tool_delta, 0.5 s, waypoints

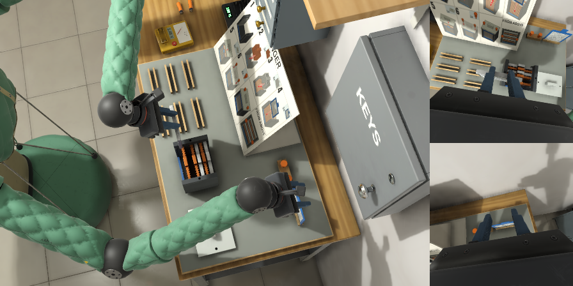R 200 1292 308, 68 72 17, 24 0 -97, 43. L -157 1240 514, 60 78 19, 23 5 -97, 27. Camera 1499, -3 94 34, 100 3 0

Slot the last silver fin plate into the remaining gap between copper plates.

R500500500 L503591521501501501492
